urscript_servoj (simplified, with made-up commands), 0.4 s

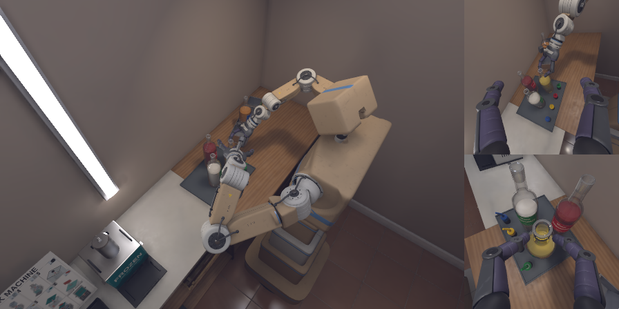R joints 90 18 -113 86 -24 -5 -173, 507 2 249, 35 60 -72, 86 -50 0, 37, tips 0 -28 146, 0 26 147. L joints 71 61 -30 141 -71 4 -168, 369 163 487, 48 -70 -53, -87 -43 -23, 126, tips 0 75 146, 0 -74 147. Torso joints 683. Base. Camera -63 758 1397, 37 -48 -80, -80 -60 0
right: servoj([1.5735, 0.3114, -1.9668, 1.5008, -0.4145, -0.0866, -3.0141])
right: rq_move(179)
right: set_thumb([0.000, -0.028, 0.146])
right: set_index([0.000, 0.026, 0.147])
left: servoj([1.2393, 1.0585, -0.5219, 2.4678, -1.2416, 0.0725, -2.9394])
left: rq_move(0)
left: set_thumb([0.000, 0.075, 0.146])
left: set_index([0.000, -0.074, 0.147])
set_torso([0.683])
set_base([0.000, 0.000, 0.0000])

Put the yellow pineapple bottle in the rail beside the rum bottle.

right: servoj([1.5702, 0.2860, -1.9822, 1.4752, -0.3969, -0.0870, -3.0067])
right: rq_move(205)
right: set_thumb([0.000, -0.022, 0.146])
right: set_index([0.000, 0.018, 0.147])
left: servoj([1.2434, 1.0568, -0.5218, 2.4667, -1.2438, 0.0748, -2.9371])
set_torso([0.682])
set_base([0.000, 0.000, 0.0002])
